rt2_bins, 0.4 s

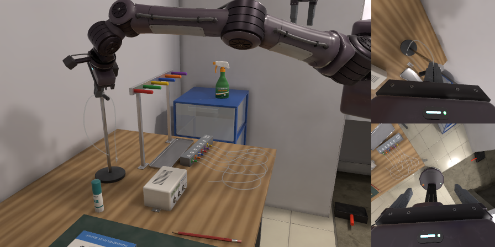R 370 -61 1346, 0 0 -100, 0 -100 0, 110. L 626 642 1170, 59 -12 -79, 78 -17 61, 1. Base. Camera -232 1064 1402, 70 -63 -34, -67 -74 -2

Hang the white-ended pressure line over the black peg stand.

0 128 128 128 128 128 128 0 128 128 128 128 128 128 160 128 128 128
